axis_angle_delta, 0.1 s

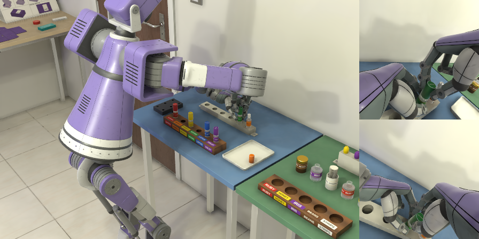R 499 -142 909, 0 0 -100, 99 -13 0, 11, tips 15 35 124, 24 61 125, 6 61 125, -11 43 56. L 503 -137 869, -32 -78 -53, -92 38 0, 14, tips 15 -31 124, 23 -59 126, 7 -60 126, -10 -44 55. Base. Camera -742 -1316 1868, 53 68 -51, 78 -63 -3

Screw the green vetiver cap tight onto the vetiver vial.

right position: 0.1 0.0 0.0; rotation: -0.01 0.00 -1.00 27.7; gripper: 0.0; thumb: 0.3 2.3 -1.0; index: -0.2 -1.2 -0.4; middle: -0.1 -1.3 -0.6; ring: 0.0 0.0 0.0
left position: 0.0 0.0 0.0; gripper: 0.0; thumb: 0.2 -1.2 -0.3; index: -0.1 0.6 -0.2; middle: 0.0 0.6 -0.2; ring: 0.0 0.0 0.0
base: 0.0 0.0 0.0
